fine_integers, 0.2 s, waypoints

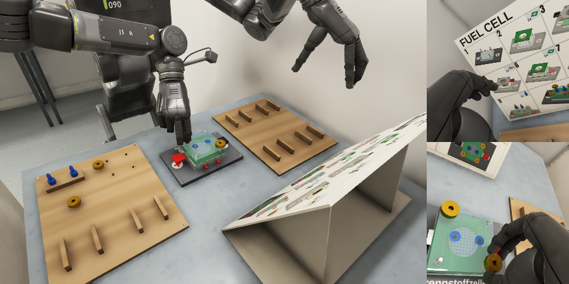R 448 -33 62, 0 1 -100, 91 -41 0, 21, tips 15 28 124, 25 63 125, 6 64 126, -10 42 56, -22 42 51. L 618 225 235, 0 -1 -100, -94 -33 0, 96, tips 15 12 123, 21 -106 124, 4 -106 125, -13 -107 122, -28 -105 102. Base. Camera 889 -249 446, -63 45 -64, 56 83 3
44808,-3327,6162,-26315,-17041,-23,2103,1511,2759,12424,2460,6333,12540,572,6390,12585,-983,4150,5624,-2188,4193,5097,61809,22527,23503,25615,-18089,39,9600,1510,1200,12308,2141,-10598,12413,386,-10607,12493,-1307,-10706,12159,-2797,-10454,10211,0,0,0

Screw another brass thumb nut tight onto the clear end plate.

44764,-3380,6153,-20954,-23307,20,2576,1462,2459,12425,2462,6596,12543,572,6638,12583,-1014,4209,5607,-2152,4196,5089,61827,22471,23479,25622,-18091,23,9600,1520,1172,12320,2134,-10597,12425,386,-10611,12488,-1297,-10618,12154,-2821,-10493,10211,0,2,2
